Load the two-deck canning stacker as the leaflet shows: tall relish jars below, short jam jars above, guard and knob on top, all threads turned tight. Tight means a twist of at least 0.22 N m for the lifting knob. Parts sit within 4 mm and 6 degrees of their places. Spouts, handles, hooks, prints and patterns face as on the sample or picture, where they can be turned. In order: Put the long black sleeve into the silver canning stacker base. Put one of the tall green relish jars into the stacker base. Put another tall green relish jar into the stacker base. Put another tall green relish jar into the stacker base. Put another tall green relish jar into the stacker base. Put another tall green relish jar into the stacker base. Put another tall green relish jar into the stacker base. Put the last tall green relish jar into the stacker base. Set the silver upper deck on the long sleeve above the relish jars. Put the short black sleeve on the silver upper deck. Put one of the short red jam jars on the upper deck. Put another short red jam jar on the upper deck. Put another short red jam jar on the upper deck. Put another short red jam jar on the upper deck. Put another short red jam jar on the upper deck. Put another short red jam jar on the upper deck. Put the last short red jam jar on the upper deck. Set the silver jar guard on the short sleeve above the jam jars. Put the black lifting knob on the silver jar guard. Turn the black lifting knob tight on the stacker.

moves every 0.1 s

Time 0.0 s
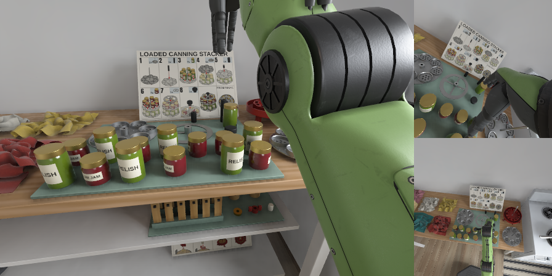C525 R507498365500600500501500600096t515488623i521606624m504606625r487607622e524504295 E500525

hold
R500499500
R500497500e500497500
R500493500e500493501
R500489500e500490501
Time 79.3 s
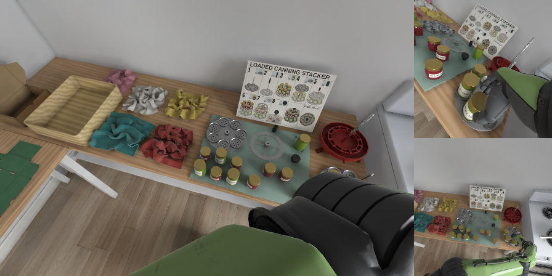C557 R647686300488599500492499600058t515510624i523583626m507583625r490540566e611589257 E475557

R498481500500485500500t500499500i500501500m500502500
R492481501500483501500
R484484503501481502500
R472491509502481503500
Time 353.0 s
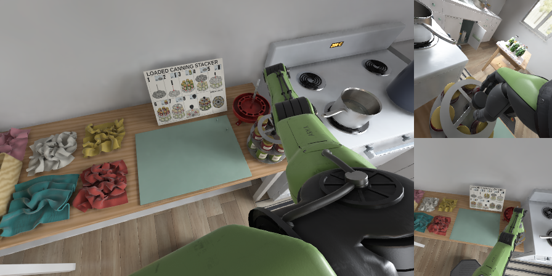C557 R580664381498600510559509420049t515514625i524579625m506578625r490540561e554593327 E475557

R500500500500499500500r500500505
R500500500499489501500
R501500501498476502500
R502501500499465501500r500500501
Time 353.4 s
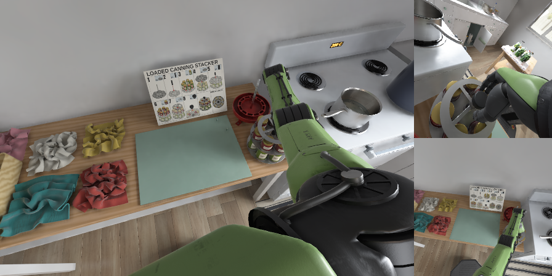C557 R580664381495600508571509430051t515514625i524579625m506580626r490540565e556598324 E475557

R502500500501459500500
R501500498502453498500
R499499500502447496500
R498500500499444494500
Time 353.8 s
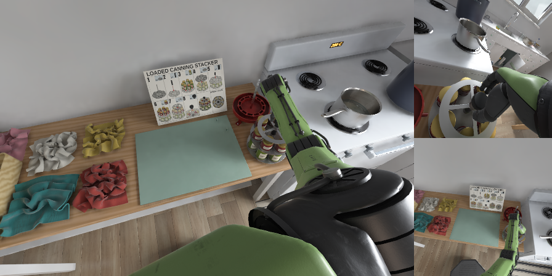C557 R580665381494600505599507489051t515514625i524579625m506580626r490540566e567610307 E475557

R497499502495443492500
R496500503491445490500
R496500503489449488500t500502500i500498500m501498500
R496501502490457488500t500505500i500495500m501495500
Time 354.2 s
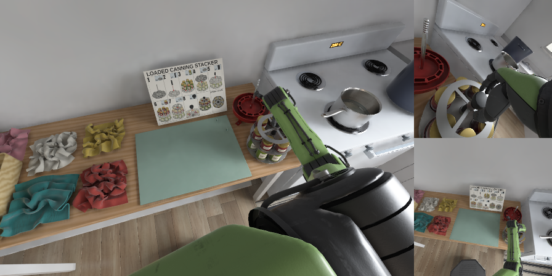C557 R580664381508599494579498562050t515514625i524579625m506579626r490540566e576613296 E475557

R497501501491465488500m500495500
R498501501494478492500t500505500i500495500m500495500
Rt500504500i500495500m500495500
Rt500504500i500495500m500495500
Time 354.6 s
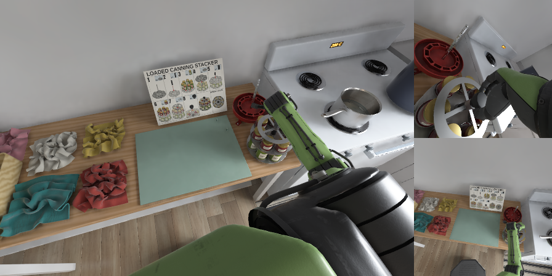C557 R580664381522597490553496585038t515520625i524573625m506573626r490540566e578613294 E475557

Rt500504500i500498500m500494500
R500500499502509504500t500504499i499498499m500498499
R501500498505521508500t501511498i499495499m500496498r500500498
R502500498508533511500t501517496i499492498m499492497r500500497
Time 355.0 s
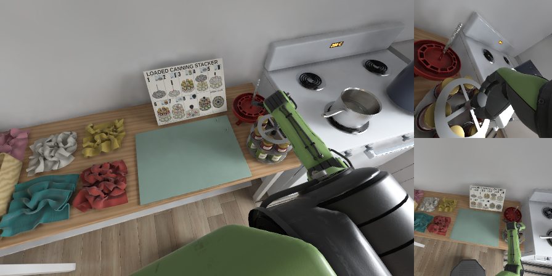C557 R580664381516598491564496577035t515522624i524572625m507572625r490540566e577613295 E475557

R502499498511541513500t502516496i499490498
R502499498511549512500t502516496i499489498m500490497r500500497
R502500498510554511500r500500497
R501500499506557509500
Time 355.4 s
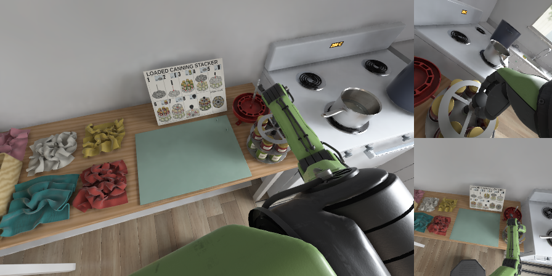C557 R580665381497600502598503521034t515522624i524571625m506570624r490540562e571612301 E475557

R500500499501557506500t502517496i498491498m499492498r500500497
R498499500498553504500
R498500501498547503500t502519496i498492498r500501497
R498500501499540501500
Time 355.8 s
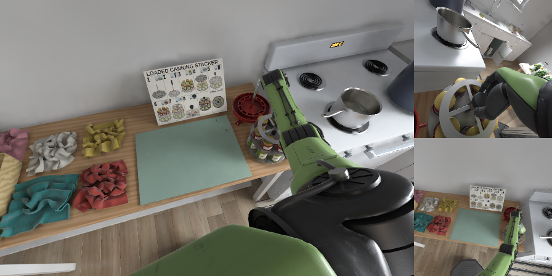C557 R580665381494600506585508448034t515521624i524570625m506570624r490541559e559604317 E475557

R498499500501535499500
R498500500502526499500t501510498i499495499m500496499
R498500500502515499500t499501500i500499500m500499500r500499501
R499500501501500500500t499499500i500501500m500502500
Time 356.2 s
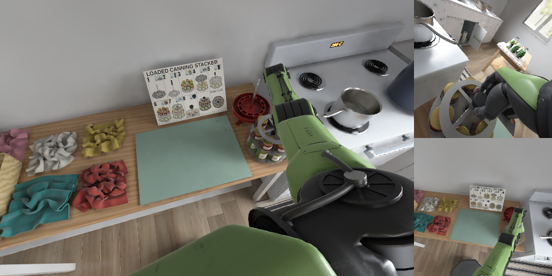C557 R580664380498600509560508420035t516521625i524571625m506570624r490541557e554593327 E475557

R500500501499483502500t499498500i500502500m500503500
R501500502499469502500t499497500i500503500m500504500
R501501502501461501500t499493500i500507500m500507501r500500502
R501501501502456499500t500495500i500507500r500500504
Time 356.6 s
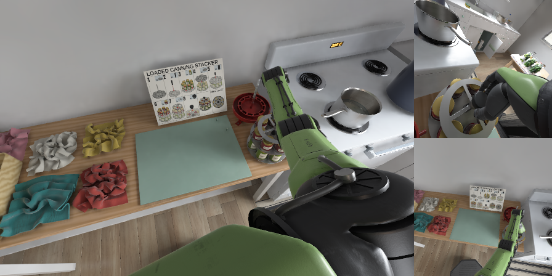C557 R580664381494600507584509447043t515517625i524575625m506575625r490540559e559603318 E475557

R501500500502450497500i500505500r500500505
R500499500501445495500i500501500m501502500r500500505
R498499501497443493500
R497500502493443491500r500500502
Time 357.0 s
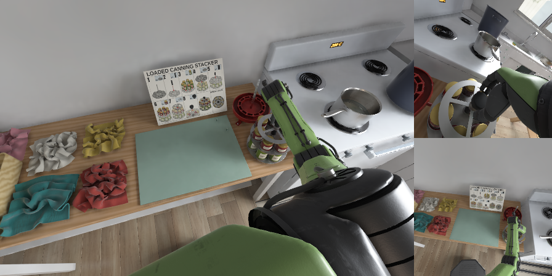C557 R580664381497600502598503519050t515514625i524580625m506579625r490540565e571612302 E475557

R496501503490447489500r500500501
R496501503489453487500t500506500i500495500m500495500r500500501
R496500502490461488500
R497500501493470490500i500495500m500495500
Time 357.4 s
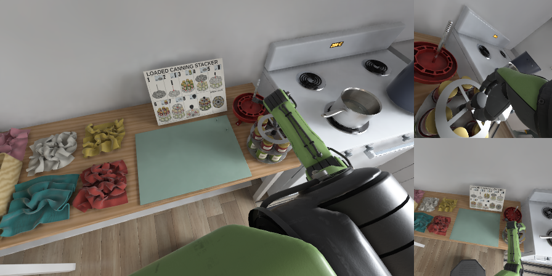C557 R580664381516598491564496576043t515518625i524576625m506575625r490540566e577613295 E475557

R498501500496484494500t500505500i500495500m500495500
Rt500505500i500495500m500495500
R499501500500501500500t500505500i500495500m500495500
R499501500501505502500t500504499i499498500m500498500
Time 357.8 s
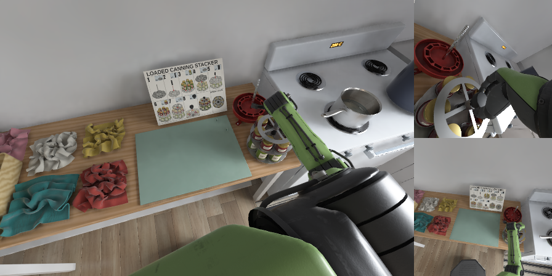C557 R580664381522597490553496585036t515521625i524572626m506572626r490540566e578613294 E475557

R500500499504515506500t501511497i499495499m500496498r500500498
R502500499507527509500t502518495i499492498m500493497r500500497
R503500498509538512500m499491497
R502500498511545513500t502517496i499490498m499490498r500500497
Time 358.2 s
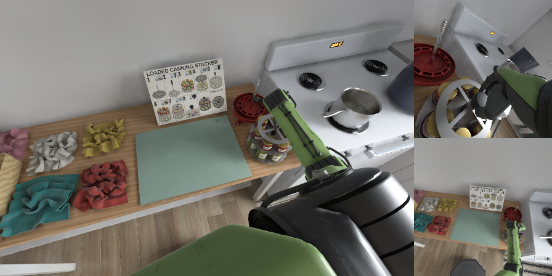C557 R580665381508599494578497562034t515523624i524572626m506571625r490540563e576613296 E475557

R502500498510551512500r500500497
R502500498508556510500m500491498
R501500499503558507500t503517496r500500497
R500500500500556505500
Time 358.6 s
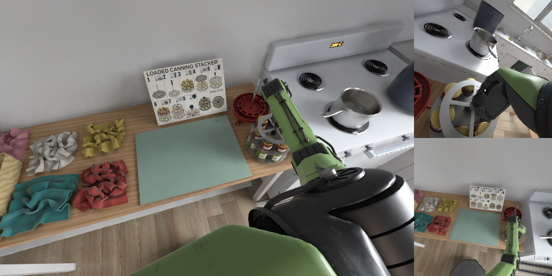C557 R580665381494600506599507490034t515522624i524570625m506570625r490540560e567611307 E475557

R498500500498550503500t502519495i498492498m500493498r500501497
R498500501498545502500
R498500500500538500500
R498500500502531499500t501514497i499494499m500495499r500501499
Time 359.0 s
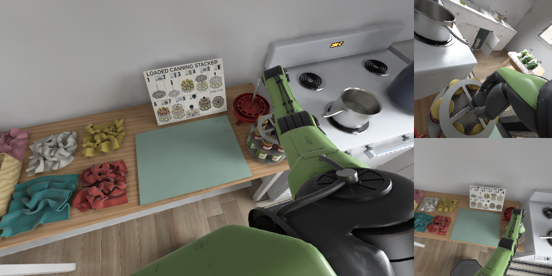C557 R580665381495600507572508432034t515522624i524571625m506570624r490541557e556598323 E475557

R498500500502519499500t500505500i500498500m500498500r500500501
R499500500502509499500t500499500i500501500m500501500
Rt500498500i500502500m500502500r500499501
Rt500497500i500503500m500503500
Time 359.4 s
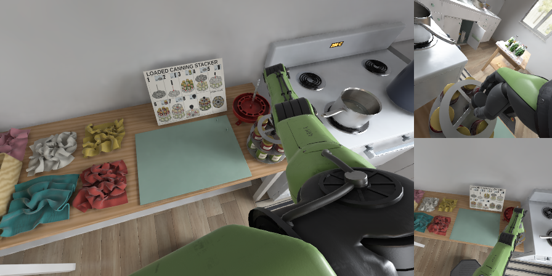C557 R580664381499600510559509420037t516520625i524572625m506571625r490541558e553593327 E475557

Rt500496500i500504500m500504500
Rt499494500i500506500m500507501r500500503
Rr500499505
Rt500498500i499503500r500499506
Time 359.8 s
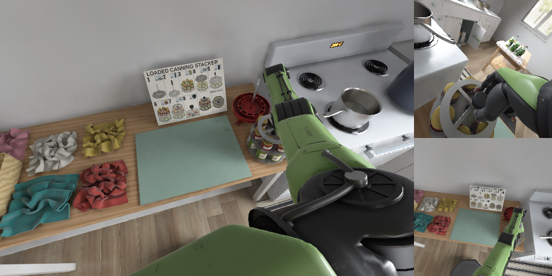C557 R580665381499599510559509420049t515514625i524578626m506578625r490540561e554593327 E475557

Rr500500505
R500500500499493501500
R501500501498481502500
R502500500498469502500
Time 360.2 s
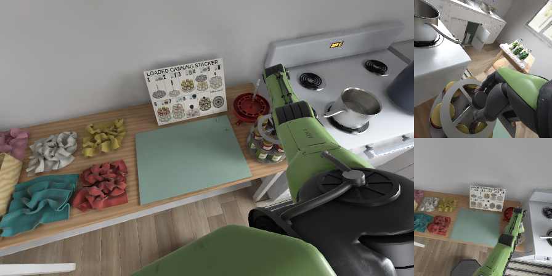C557 R580665381496600508568509427050t515514625i523579626m506579626r490540566e555596325 E475557

R501500500500461500500
R501500499502456499500
R500500499502450497500
R499499501501445495500
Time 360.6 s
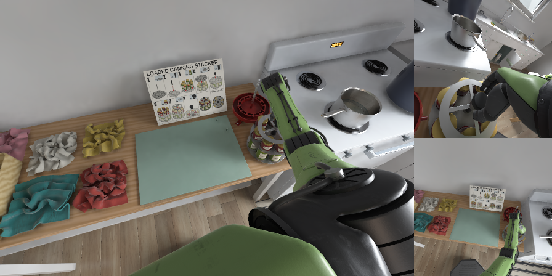C557 R580665381493600506598508480050t515514625i523579626m506579626r490540566e565609309 E475557

R498499502497442493500
R497500502493443491500
R496501502489448488500
R495501502489454487500t500506500i500495500m500494500
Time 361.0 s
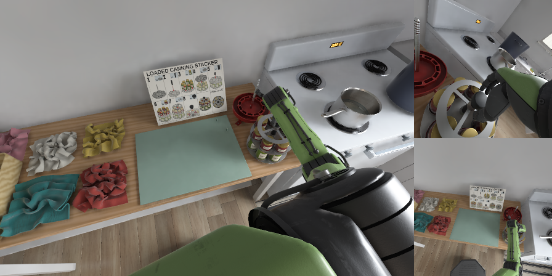C557 R580665381506600495583498556050t515514625i523579626m506579626r490540566e575613297 E475557

R496500502490461488500
R497500501493472490500t499506500i500495500m500494500
R498500501497486495500t499505500i500495500m500494500
R499501500t500505500i500495500m500494500
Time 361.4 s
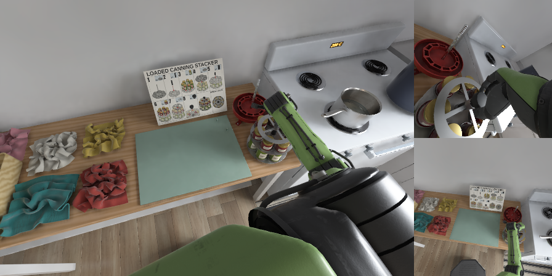C557 R580664381522597491553496585038t515520625i523573626m506572626r490540566e578613293 E475557

Rt500502500i500497500m500499500
R500501500501506502500t501507498m500497498
R500501499503516506500t501513497i499495499m500494498r500500497
R501500499506528510500t502519495i499492498m500491497
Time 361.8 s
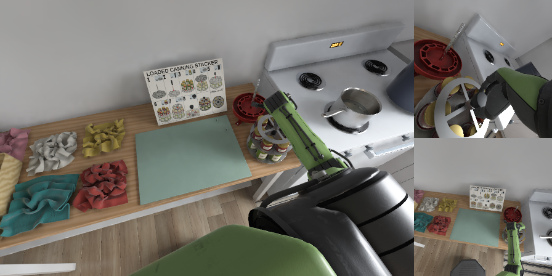C557 R580665381518598491561496579035t514522624i524572626m506571625r490540565e577613294 E475557

R502500499510538512500t502515496r500500497
R503500498511546513500t502516496i499491498r500500497
R502500498510553512500t503516496
R501500498507556510500t502515497i499493498m500492498r500500497
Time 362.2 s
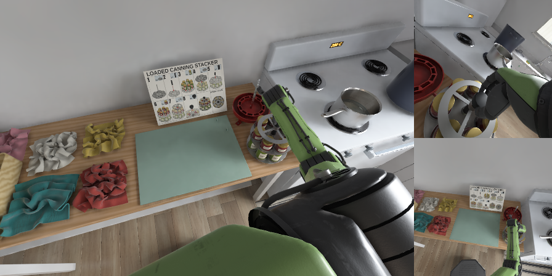C557 R580665381498600501596502529034t515522624i524572625m506570625r490540561e572613300 E475557

R500500499503557507500t502511498i499495499m500495499r500501497
R500500500500556505500t502513497i499494499m500494499
R499500501498550503500t502513497i499496499m500495499r500501498
R498500501498544502500t502515497i499495499r500501498
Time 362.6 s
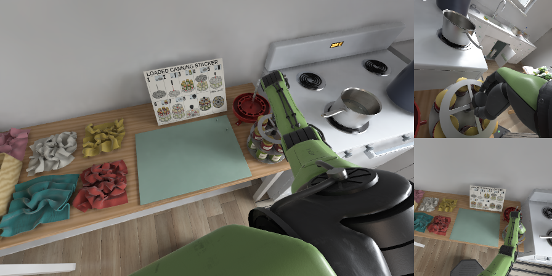C557 R580665381494600507588509453034t515522624i523571625m506570625r490541558e560605316 E475557

R498500500500538500500t501513497
R498500500502530498500t501509498i500496499m500496499
R499500500502518498500t500503500i500499500m500499500r500500501
R499500500501505500500t500499500i500501500m500501500r500499501
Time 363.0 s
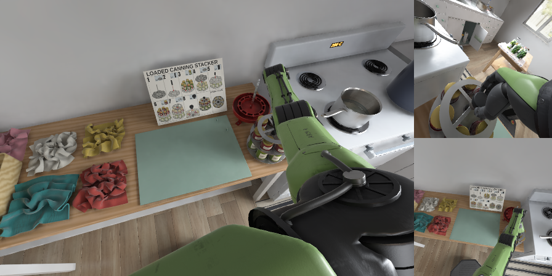C557 R580665381498600509561508421035t515521624i524572625m506570625r490542557e554594326 E475557

R500500501499488501500t500498500i500502500m500502500
R501500502499473502500t500497500i500503500m500504500
R502500501500463501500t499495500i500504500m500505500r500500501
R501500500501458500500t500494500i499507500m500507500r500499504
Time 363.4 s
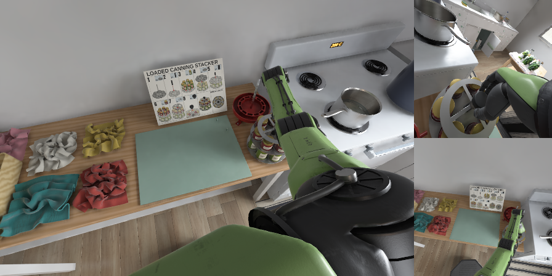C557 R580665381494600507582509443042t515518625i524575625m506575625r490541558e558602319 E475557

R501500499502452498500i500504500r500499506
R500500500502447496500r500499506
R499500501498444494500r500500504
R497500502494443491500r500500503
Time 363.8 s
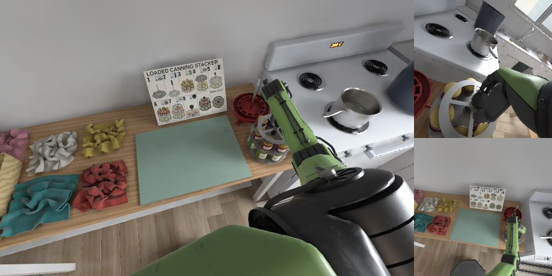C557 R580665381496600503599504513051t515514625i524580625m506580625r490540564e570612303 E475557

R496500503491446489500
R496501503489450488500t500504500i500497500m500497501
R496501502489458487500t500505500i500495500m500496501
R496500501492467489500t500505500i500495500m500496500
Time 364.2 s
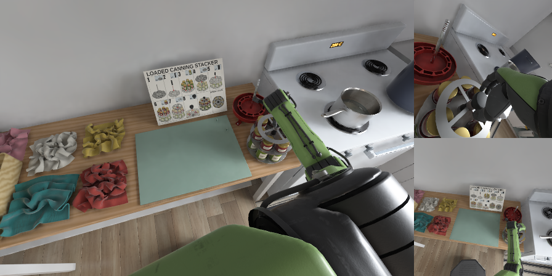C557 R580665381515599491567497574046t515516625i524577625m506578626r490540566e577613295 E475557

R498500500495481493500t500505500i500495500m500495500
Rt500504500i500495500m500495500
Rt499504500i500495500m500495500
R499501500501502501500t499504500i500501500m500495500
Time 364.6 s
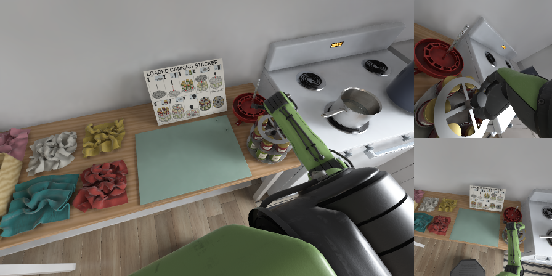C557 R580665381522597490553496585037t515521625i524572625m506572626r490540566e578613294 E475557

R500500499503512504500t500501500i500499500m500499500
R501500499506523508500t501507499i499496500m500497499r500500499
R502500499509535511500t502513497i499492498m500493497r500500497
R502500498511543513500
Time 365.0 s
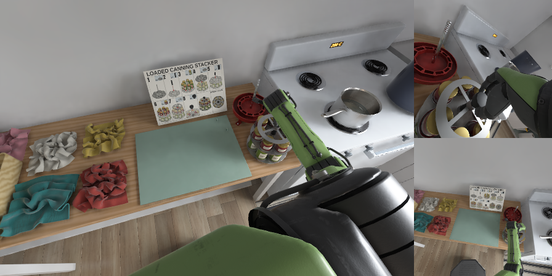C557 R580665381510599493575497566035t514522625i524572626m506572625r490540565e576613296 E475557

R502500498511550512500t502514497i499492498m500492498r500500497
R502500498509555511500t503515497m500492498r500500497
R501500498504557508500t502516496i499491498
R500500499500557506500r500500497
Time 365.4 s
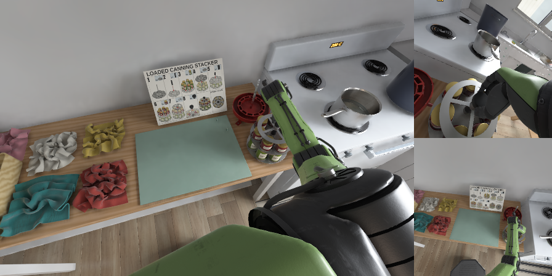C557 R580665381494600505600506497034t516522625i524571625m506570624r490540561e568611305 E475557

R499500500498552504500i499492499r500501497
R499500501498547502500
R498499500500540500500
R498499500502534499500t502516496i499494499m500494499r500501498
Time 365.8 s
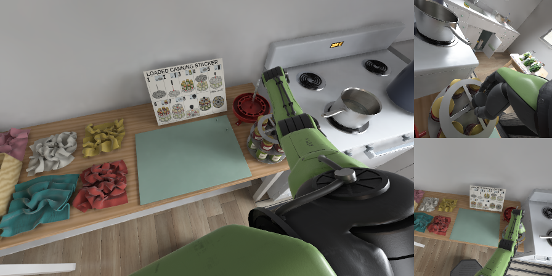C557 R580665381495600507575508434034t515522624i524571625m506570624r490541558e557600322 E475557

R498500500502523499500t501507499i499497500m500497500r500500499
R499500500502511499500t499500500i500500499m500501500r500500501
R499500500501503500500t499498500i500501500m500502500
Rt499497500i500503500m500503500
